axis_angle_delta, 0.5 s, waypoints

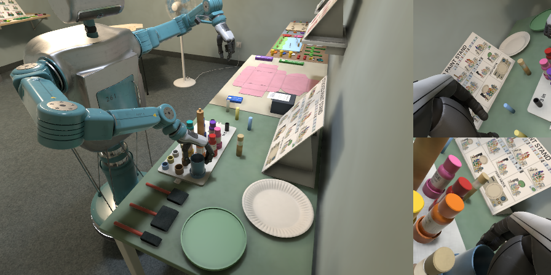R 536 -51 838, 6 -7 -100, 83 55 1, 49, tips 15 12 124, 21 76 125, 4 76 125. L 448 386 1073, 0 0 -100, -93 38 0, 12, tips 15 -28 124, 15 -66 125, 6 -43 74. Base. Camera 854 -592 1419, -37 71 -61, 89 45 -1

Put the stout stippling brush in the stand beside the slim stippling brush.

right position: 1.8 3.1 6.5; rotation: 0.81 0.55 -0.23 1.6; gripper: 6.4; thumb: 0.0 -0.6 0.0; index: 0.0 1.0 0.0; middle: 0.0 0.9 0.0
left position: 0.0 0.0 0.0; gripper: 1.2; thumb: 0.0 0.0 0.0; index: 0.0 0.0 0.0; middle: 0.0 0.0 0.0
base: 0.0 0.0 0.0
